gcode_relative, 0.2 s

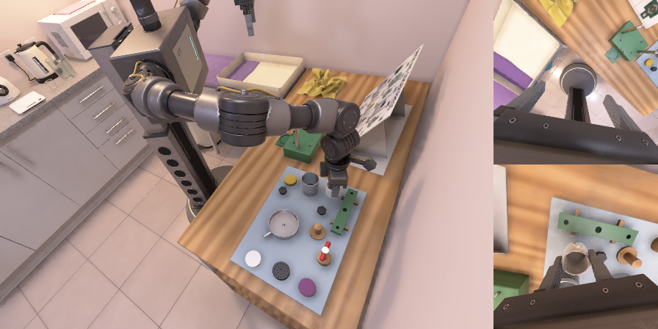R 606 -400 84, 1 0 -100, -4 -100 0, 47. L 368 121 413, 0 0 -100, 0 -100 0, 110. Camera 484 -844 766, -19 63 -76, 98 7 -19

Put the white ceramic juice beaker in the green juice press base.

T1 G91 G1 X-15.8 Y10.5 Z37.7 A0.0 B0.1 C6.5 S40.2
